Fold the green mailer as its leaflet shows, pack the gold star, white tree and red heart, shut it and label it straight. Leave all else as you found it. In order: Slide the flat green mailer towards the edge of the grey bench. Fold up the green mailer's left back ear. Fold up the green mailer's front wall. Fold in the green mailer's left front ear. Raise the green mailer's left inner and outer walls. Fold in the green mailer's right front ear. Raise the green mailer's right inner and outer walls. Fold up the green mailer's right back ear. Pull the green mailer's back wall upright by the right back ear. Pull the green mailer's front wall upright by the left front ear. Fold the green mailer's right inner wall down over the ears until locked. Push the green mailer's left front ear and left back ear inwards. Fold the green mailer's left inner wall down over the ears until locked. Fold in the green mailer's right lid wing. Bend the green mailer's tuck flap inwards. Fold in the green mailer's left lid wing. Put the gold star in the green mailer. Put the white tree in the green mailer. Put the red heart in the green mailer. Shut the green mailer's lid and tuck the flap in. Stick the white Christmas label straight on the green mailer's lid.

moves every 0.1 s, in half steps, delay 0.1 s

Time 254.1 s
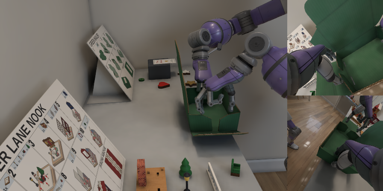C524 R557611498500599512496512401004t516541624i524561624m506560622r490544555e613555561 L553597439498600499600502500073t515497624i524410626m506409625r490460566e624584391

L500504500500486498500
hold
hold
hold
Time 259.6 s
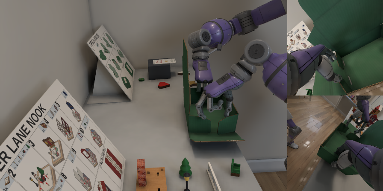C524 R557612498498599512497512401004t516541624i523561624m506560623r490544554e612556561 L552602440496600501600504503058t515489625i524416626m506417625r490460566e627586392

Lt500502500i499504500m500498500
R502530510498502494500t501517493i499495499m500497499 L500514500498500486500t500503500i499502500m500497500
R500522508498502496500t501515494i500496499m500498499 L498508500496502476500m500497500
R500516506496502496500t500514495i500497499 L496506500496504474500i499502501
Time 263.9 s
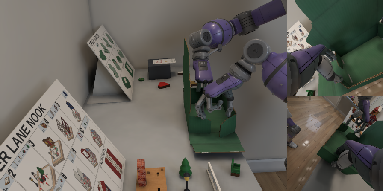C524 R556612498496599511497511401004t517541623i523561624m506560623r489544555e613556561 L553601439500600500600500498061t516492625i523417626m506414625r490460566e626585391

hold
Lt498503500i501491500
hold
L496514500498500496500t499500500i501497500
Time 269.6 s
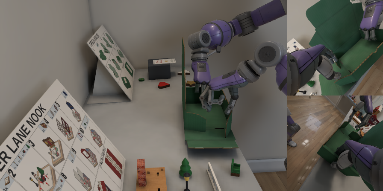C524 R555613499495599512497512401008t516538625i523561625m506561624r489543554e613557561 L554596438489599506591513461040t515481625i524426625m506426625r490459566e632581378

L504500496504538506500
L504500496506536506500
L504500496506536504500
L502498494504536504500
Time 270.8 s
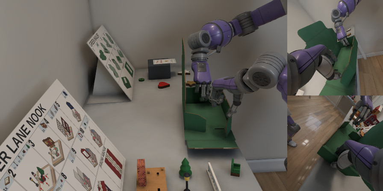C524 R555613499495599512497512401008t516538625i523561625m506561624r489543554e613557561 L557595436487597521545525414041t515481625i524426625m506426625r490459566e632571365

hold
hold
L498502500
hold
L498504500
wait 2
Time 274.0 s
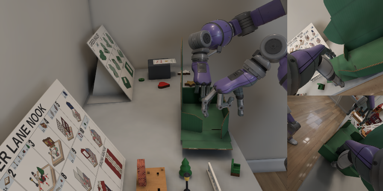C524 R554613499493598516497516401004t517541624i523561625m506559623r489543554e612557560 L556595430490600499599510504089t514505625i524401625m506401625r490459566e632584383

L466544496500514502500
L468542500502510502500
L472536504502506502500
L476528510
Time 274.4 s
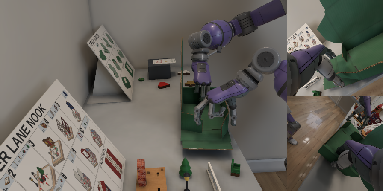C524 R554613499493598516497516401004t517541624i523561625m506559623r489543554e612557560 L550603429489599501599511495089t514505625i524401625m506401625r490459566e633584382

L478516514
L478506518
L484502524
L490502528
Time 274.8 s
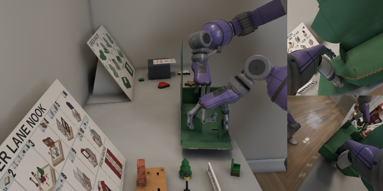C524 R554613499493598516497516401004t517541624i523561625m506559623r489543554e612557560 L545607432489599501599511494089t514505625i524401625m506401625r490459566e631585385

L496502532
L498502536
L502502540
L502502540t501500500
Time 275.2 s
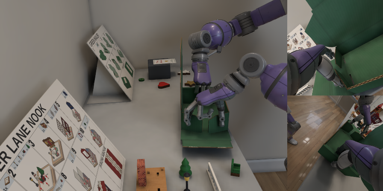C524 R554613499493598516497516401004t517541624i523561625m506559623r489543554e612557560 L544607438489599501599511494089t514505625i524401625m506401625r490459566e629586390

L504502544
L504502542
L504504542t502501500e490502524
L504504540i502500500
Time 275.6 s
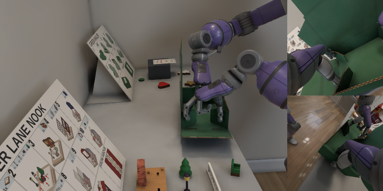C524 R554613499493599516497516401004t517541624i523561625m506559623r489543554e612557560 L545607446488599501599512494088t514505625i523402626m506401625r490459566e627587396

L502504536t503501499
L502504532i502499499
L502502522
Lt501502500i499499500
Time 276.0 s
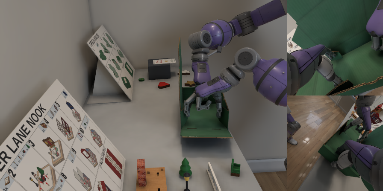C524 R554613499493599516497516401004t517541624i523561625m506559623r489543554e612557560 L546608454488599501599512494087t516504624i524402625m506402625r490459566e626587400

L498502502t500502500
hold
hold
L496504500500500508500
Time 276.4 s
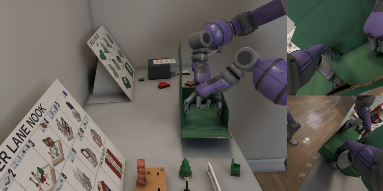C524 R554613499493599516497516401004t517541624i523561625m506559623r489543554e612557560 L546608455488599501599512494089t516506624i524401625m506402625r490459566e626588401

L496508500502500518500t499500500
L494512498502500524500
L492512498504500524500m501498500
L492512500502500518500
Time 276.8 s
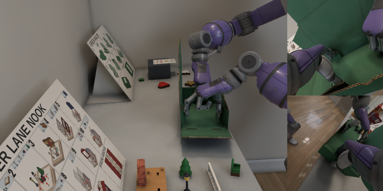C524 R554613499493599516497516401004t517541624i523561625m506559623r489543554e612557560 L546609455478598502597522494089t515506624i524401625m506402625r490459566e630589400

L494510500502500512500
L494504502m500498500
hold
hold
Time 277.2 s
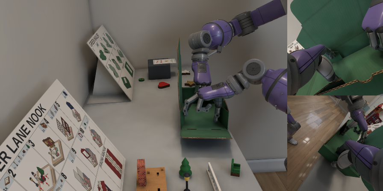C524 R554613499493598516497516401004t517541624i523561625m506559623r489543554e612557560 L544610455469595504595531495089t515506624i523402626m507401625r490459566e633591398

hold
L500492484498500486500t500494500i500505500m499505500
L502482466496502474500t500488500i500510500m499511500
L500474452496502474500t500488500i500511500m500512500
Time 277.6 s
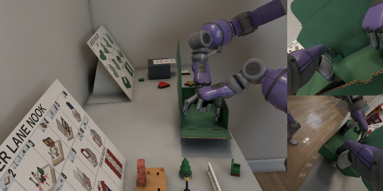C524 R554613499493598516497516401004t517541624i523561625m506559623r489543554e612557560 L544610454472596503596528495086t515504624i523403626m507402625r490459566e632590398

L498472446496500482500t500488500i500510500m500512500
L496466446t500488500i500511500m500512500e486478460
L494460444t500489500i500511500m500512500
L496454446502502502500t500490500i500511500m500512500
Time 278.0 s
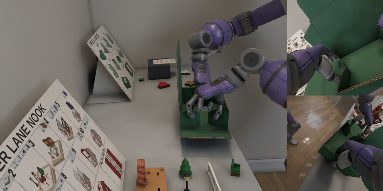C524 R554613499493598516497516401004t517541624i523561625m506559623r489543554e612557560 L545604443485599501599516494055t515488624i523418626m506418626r490459566e628586391

L498452446502506506500t500491500i500506500m500506500
L500468452502520508500t500498500i500506500m500506500
L502486456504532508500t500497500
L502496460504538508500t500497499i500503499m500503499
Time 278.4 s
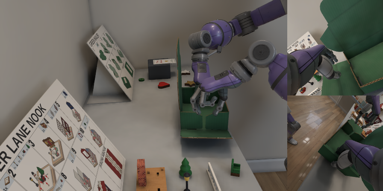C524 R554613499493598516497516401004t517541624i523561625m506559623r489543554e612557560 L545594432481598503597519488034t515478624i523428626m506429626r490459566e629581381

L502500464504538510500t501487497i500507498m500506498r500500498
L502500464504538510500t500499500i500501500m500501500r500501500
L504500462504540508500t500495499i500503499m500503499r500500499
L502500462506540508500t499505502i500497501m500497501r500500501
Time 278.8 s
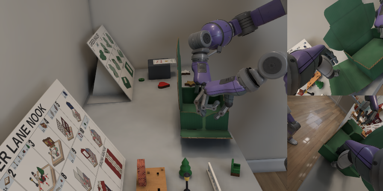C524 R554613499493598516497516401004t517541624i523561625m506559623r489543554e612557560 L546594425476596512589526462021t516470623i523434625m506434624r490460565e636575367

L502500462506540508500
L502500462506540508500t500504501
L500500462504540508500
L500502464506538508500
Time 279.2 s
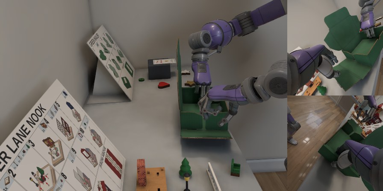C524 R554613499493598516497516401004t517541624i523561625m506559623r489543554e612557560 L547593417475594522573533440028t515475625i523432625m506432625r490460566e639564356

L498506466508538508500
L494514464510538508500
L490522466512540508500
L488528468512538506500
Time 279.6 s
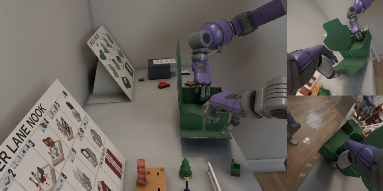C524 R554613499493598516497516401004t517541624i523561625m506559623r489543554e612557560 L546594409477591533552540424029t515475624i523432625m506432625r490460566e638563355

L488528468514538506500
L488526470512536506500
L488524476510530506500
L492518484506520504500
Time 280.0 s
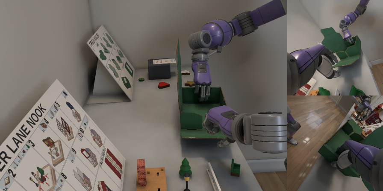C524 R554613499493598516497516401004t517541624i523561625m506559623r489543554e612557560 L545599403484586548528550418029t515475624i523431625m506432625r490460566e628566363

L496512490502512500500
L496506494500506500500
hold
hold
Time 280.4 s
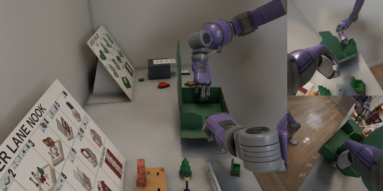C524 R554613499493598516497516401004t517541624i523561625m506559623r489543554e612557560 L544602401487584552518554418029t515475624i523431625m506432625r490460566e621565367

hold
L500518502498500500500
L500532506494502500500
L502536510494502500500
L500528514494502500500
